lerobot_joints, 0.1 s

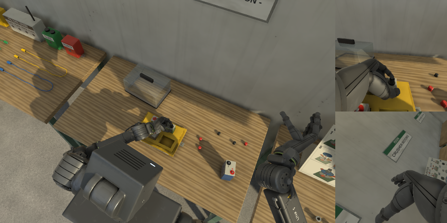R joints 31 68 3 138 23 -71 148, 493 -331 602, 89 43 13, 44 -90 -4, 81, tips 13 -10 103, 18 89 104, 3 90 105, -11 90 102, -24 88 86. L joints 10 33 -37 108 9 -43 86, 511 94 98, 27 -65 -71, -93 -36 -2, 15, tips 13 -19 105, 15 -58 105, 5 -37 62, -8 -34 55, -18 -33 50. Torso joints 830. Base. Camera 24 -142 1187, 45 23 -86, 46 -89 0
{"right_j1.pos": 31.2, "right_j2.pos": 68.0, "right_j3.pos": 2.7, "right_j4.pos": 137.8, "right_j5.pos": 23.4, "right_j6.pos": -71.3, "right_j7.pos": 148.1, "right_grip.pos": 100, "right_thumb_x.pos": 12.5, "right_thumb_y.pos": -10.4, "right_thumb_z.pos": 103.3, "right_index_x.pos": 17.8, "right_index_y.pos": 89.0, "right_index_z.pos": 104.3, "right_middle_x.pos": 3.3, "right_middle_y.pos": 89.6, "right_middle_z.pos": 105.3, "right_ring_x.pos": -10.6, "right_ring_y.pos": 89.9, "right_ring_z.pos": 102.2, "right_little_x.pos": -23.7, "right_little_y.pos": 87.8, "right_little_z.pos": 85.8, "left_j1.pos": 10.0, "left_j2.pos": 32.7, "left_j3.pos": -36.7, "left_j4.pos": 108.4, "left_j5.pos": 8.6, "left_j6.pos": -42.9, "left_j7.pos": 86.3, "left_grip.pos": 19, "left_thumb_x.pos": 12.7, "left_thumb_y.pos": -19.5, "left_thumb_z.pos": 104.7, "left_index_x.pos": 14.7, "left_index_y.pos": -57.9, "left_index_z.pos": 105.4, "left_middle_x.pos": 5.5, "left_middle_y.pos": -36.8, "left_middle_z.pos": 62.0, "left_ring_x.pos": -8.1, "left_ring_y.pos": -34.3, "left_ring_z.pos": 55.1, "left_little_x.pos": -17.8, "left_little_y.pos": -32.6, "left_little_z.pos": 50.2, "t1.pos": 830.1, "forward.pos": 0.0, "left.pos": 0.0, "turn_left.pos": 0.0}

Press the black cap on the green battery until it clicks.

{"right_j1.pos": 32.1, "right_j2.pos": 68.0, "right_j3.pos": 1.9, "right_j4.pos": 137.4, "right_j5.pos": 23.4, "right_j6.pos": -71.3, "right_j7.pos": 148.0, "right_grip.pos": 100, "right_thumb_x.pos": 12.5, "right_thumb_y.pos": -10.3, "right_thumb_z.pos": 103.3, "right_index_x.pos": 17.8, "right_index_y.pos": 89.0, "right_index_z.pos": 104.3, "right_middle_x.pos": 3.3, "right_middle_y.pos": 89.6, "right_middle_z.pos": 105.3, "right_ring_x.pos": -10.6, "right_ring_y.pos": 89.9, "right_ring_z.pos": 102.2, "right_little_x.pos": -23.7, "right_little_y.pos": 87.8, "right_little_z.pos": 85.8, "left_j1.pos": 11.1, "left_j2.pos": 33.0, "left_j3.pos": -37.5, "left_j4.pos": 109.1, "left_j5.pos": 10.1, "left_j6.pos": -45.3, "left_j7.pos": 86.5, "left_grip.pos": 20, "left_thumb_x.pos": 12.7, "left_thumb_y.pos": -19.6, "left_thumb_z.pos": 104.7, "left_index_x.pos": 10.7, "left_index_y.pos": -59.9, "left_index_z.pos": 106.4, "left_middle_x.pos": 5.5, "left_middle_y.pos": -36.8, "left_middle_z.pos": 61.5, "left_ring_x.pos": -8.2, "left_ring_y.pos": -34.4, "left_ring_z.pos": 54.5, "left_little_x.pos": -17.2, "left_little_y.pos": -32.6, "left_little_z.pos": 49.6, "t1.pos": 829.0, "forward.pos": 0.1, "left.pos": 0.2, "turn_left.pos": 0.0}
